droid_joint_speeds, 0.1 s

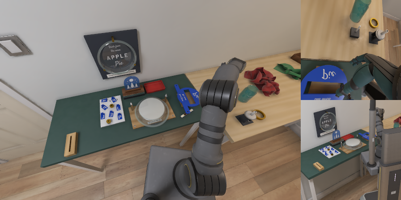R joints -8 38 -42 81 27 71 71, 520 -133 922, 18 59 -79, -22 -76 -62, 78, tips 12 -6 104, 20 84 105, 6 85 105. Torso joints 497. Base. Camera 13 168 1460, 59 8 -80, 13 -99 0

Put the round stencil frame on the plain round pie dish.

[-0.71, 0.21, -0.18, 0.13, -0.77, -0.61, 0.01, 0.04, 0.000, 0.000, 0.000, 0.000, 0.000, 0.000, 0.000, 0.000, 0.000, 0.000, 0.000, 0.000, 0.00]
